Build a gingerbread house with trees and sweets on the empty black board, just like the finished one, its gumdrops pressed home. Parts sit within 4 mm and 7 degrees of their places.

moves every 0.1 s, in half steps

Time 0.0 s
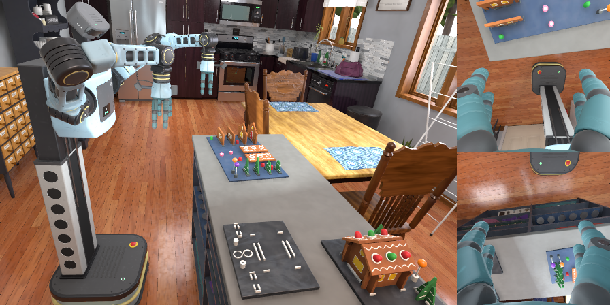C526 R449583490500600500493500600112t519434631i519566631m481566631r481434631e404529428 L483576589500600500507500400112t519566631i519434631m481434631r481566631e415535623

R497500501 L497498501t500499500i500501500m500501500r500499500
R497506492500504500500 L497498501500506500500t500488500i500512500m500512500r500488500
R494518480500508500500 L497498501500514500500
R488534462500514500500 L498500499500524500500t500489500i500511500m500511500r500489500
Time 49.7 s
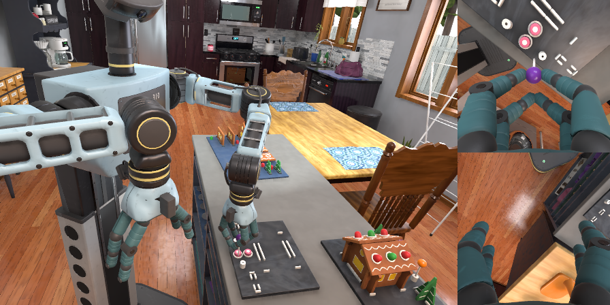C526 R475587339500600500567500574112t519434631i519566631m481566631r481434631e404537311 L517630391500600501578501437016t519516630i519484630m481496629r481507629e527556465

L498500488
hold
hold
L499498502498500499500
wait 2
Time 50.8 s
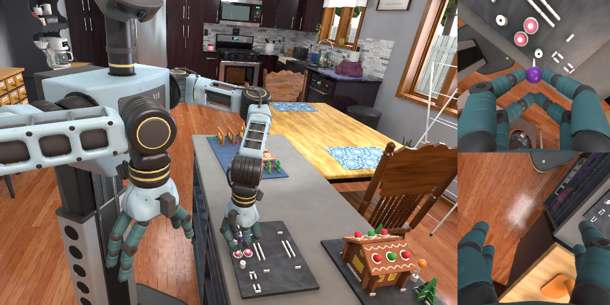C526 R475587340500600500567500574112t519434631i519566631m481566631r481434631e404537311 L518631390499600500578501437016t519516630i519484630m481496629r481507629e527557464

L512500503497500503500
L512500503
L513500501498500504500
L510502502
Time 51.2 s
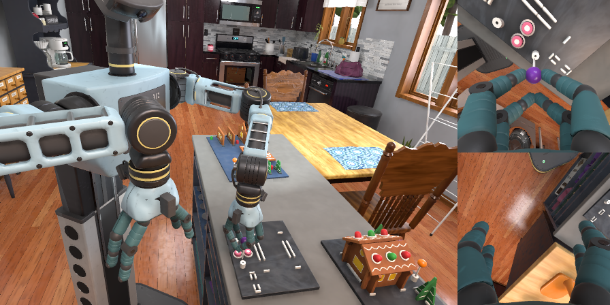C526 R475587340500600500567500574112t519434631i519566631m481566631r481434631e404537311 L520631390497600498578501437016t519516630i519484630m481496629r481507629e527557465

L506506502
L501510503
L499512502
L499510502
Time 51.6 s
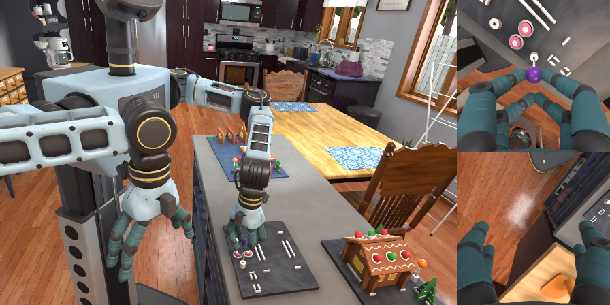C526 R475587340500600500567500574112t519434631i519566631m481566631r481434631e404537311 L521632390497600498578502437016t519516630i519484630m481496629r481507629e527558465

L499508502
L498508504
L498506504
L498506504
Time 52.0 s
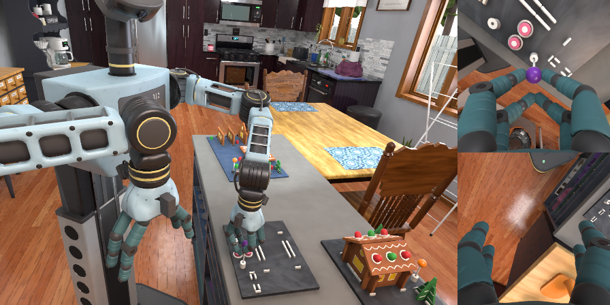C526 R475587340500600500567500574112t519434631i519566631m481566631r481434631e404537311 L521634390497600498578502437016t519516630i519484630m481496629r481507629e527559465

L499504502
L499506502
L499508502
L498510504
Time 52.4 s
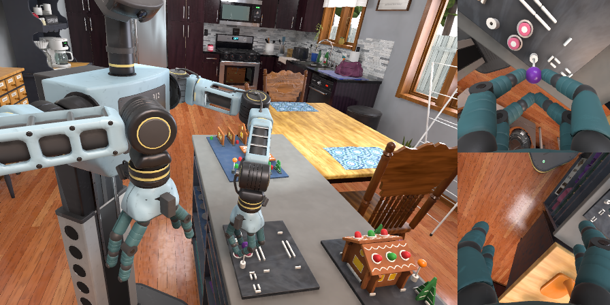C526 R475587340500600500567500574112t519434631i519566631m481566631r481434631e404537311 L521635390497600498578502437016t519516630i519484630m481496629r481507629e527559465

L498510504
L498512504
L499512502
L499512502
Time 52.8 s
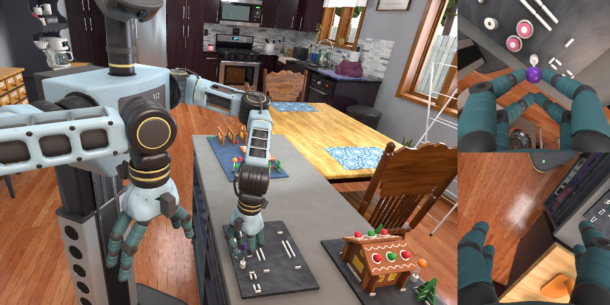C526 R475587340500600500567500574112t519434631i519566631m481566631r481434631e404537311 L521637390497600498578502437016t519516630i519484630m481496629r481507629e527560465

L499512502
L498510504
hold
L498498504
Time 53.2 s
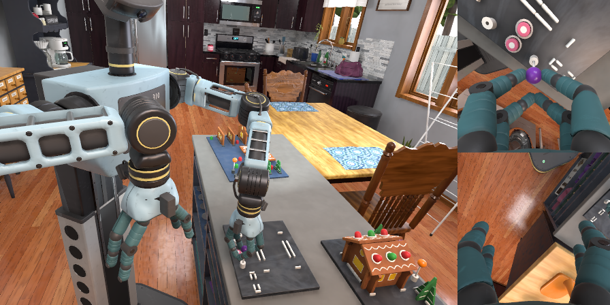C526 R475587340500600500567500574112t519434631i519566631m481566631r481434631e404537311 L521638390497600498578501437016t519516630i519484630m481496629r481507629e527561464

L499498502
hold
hold
hold
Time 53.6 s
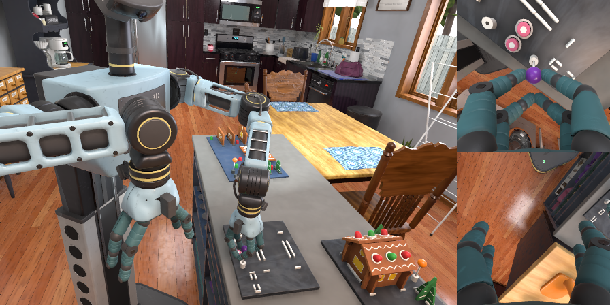C526 R475587339500600500567500574112t519434631i519566631m481566631r481434631e404537311 L521638390497600498578502437016t519516630i519484630m481496629r481507629e527561464

hold
Lt500492497i500515494m500511494r500488494
L498498504t500498500i500504499m500503499r500497499
Lt500501500i500499500m500499500r500501500
Lt500503500i500496500m500497500r500504500
L499498502t500505500i500495500m500494500r500506500
Lt500509500i500492500m500484501r500512501
